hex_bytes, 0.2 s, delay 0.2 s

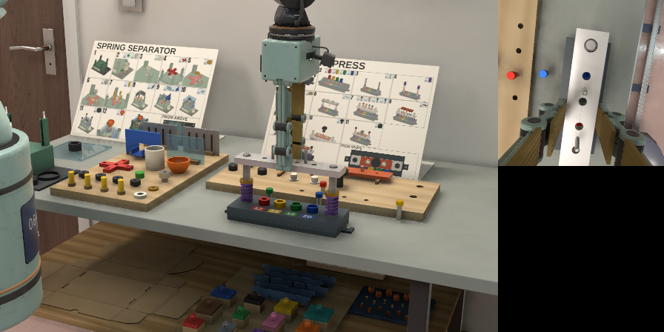R 84 434 1437, 0 100 0, -41 0 -91, 43. Base. Camera 579, 0 30 95, 100 0 0

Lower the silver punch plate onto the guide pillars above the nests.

8018008B3800800800CEC800800800
